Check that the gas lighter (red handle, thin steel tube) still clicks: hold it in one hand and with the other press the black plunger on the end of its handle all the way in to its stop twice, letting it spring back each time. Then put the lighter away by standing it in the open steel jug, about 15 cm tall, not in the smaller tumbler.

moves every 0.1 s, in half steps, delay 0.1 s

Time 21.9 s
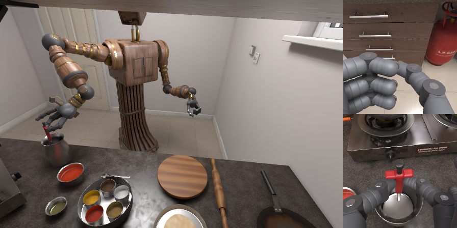C531 R361619401441555441425492566007t500486644i523578645m500511647r477577645e347533479 L549652509497544410401511509000t500500645i523489609m500489608r477489608e499648626

R498538501t500526486m500462474
R501516502
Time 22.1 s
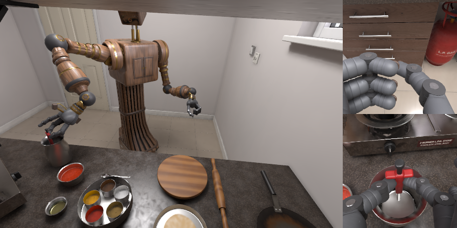C531 R361626401441555440425492566007t500487644i523578645m500511647r477578645e351533477 L549652509497544410401511509000t500500645i523489609m500489608r477489608e499648626

Rt500523488i500499500m500464477 L499498502
Rt500517492i500498501m500472485r500498501 L501498502
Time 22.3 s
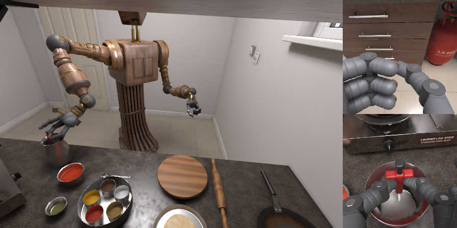C531 R361627401441555441425492566007t500487644i523578645m500511646r477578645e351533477 L548652509497544410401511509000t500500645i523489609m500489608r477489608e499648626

R502498501t500511496i500497501m500480491r500497502
R502498499t500509497i500499500m500485494r500499501 L502500501
